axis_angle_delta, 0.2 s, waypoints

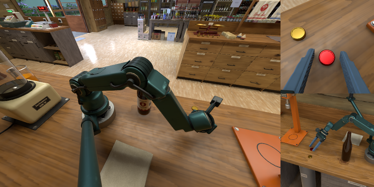R 402 -279 20, 70 7 -71, 9 -100 0, 48. Camera 41 -329 411, 36 63 -69, 87 -50 0

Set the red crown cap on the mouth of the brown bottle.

position: 0.1 0.0 -0.5
